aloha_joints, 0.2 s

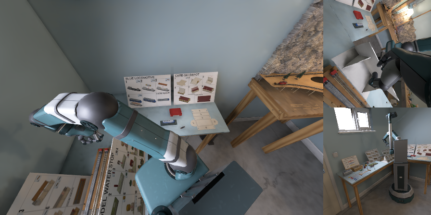R joints -45 41 79 104 149, 373 314 290, -34 10 -93, -36 -93 3, 12, tips 18 28 106, 17 66 108, 6 43 74. Torso joints 772. Base. Camera 4 133 858, 53 -34 -78, -54 -84 0
[-0.778, 0.708, 1.378, 1.810, 2.600, 0.12, 0.018, 0.028, 0.106, 0.017, 0.066, 0.108, 0.006, 0.043, 0.074, 0.772, 0.000, 0.000, 0.000]

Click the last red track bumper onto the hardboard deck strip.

[-0.791, 0.600, 1.458, 1.767, 2.492, 0.12, 0.018, 0.028, 0.106, 0.017, 0.066, 0.108, 0.006, 0.044, 0.074, 0.772, 0.000, 0.000, 0.000]
